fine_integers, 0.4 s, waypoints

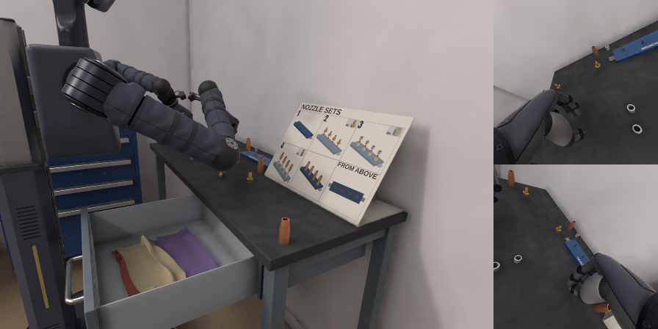R 522 28 902, 0 0 -100, 92 38 0, 0, tips 15 43 123, 24 50 125, 5 50 125, -10 42 57, -22 41 51. L 451 269 902, 0 0 -100, -93 -38 0, 24, tips 15 -27 124, 23 -66 125, 6 -66 125, -10 -40 66, -21 -39 60. Base. Camera 4 -938 1147, 52 80 -30, 84 -54 3
52233,2775,90238,17475,26102,-51,0,1506,4328,12334,2416,4991,12527,516,4969,12485,-975,4194,5654,-2163,4103,5141,45085,26898,90167,26074,-17480,4,2393,1514,-2717,12433,2346,-6594,12534,629,-6626,12503,-998,-4015,6623,-2094,-3933,5969,0,0,0

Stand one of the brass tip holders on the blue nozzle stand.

52231,2758,90241,17474,26100,-50,943,1464,2101,12621,2415,7942,12872,402,3869,10267,-1050,4214,5742,-2115,4088,5149,45081,26883,90173,26074,-17482,5,2414,1525,-2693,12437,2343,-6567,12547,627,-6613,12511,-1012,-4059,6589,-2137,-3937,5980,-2,0,-3
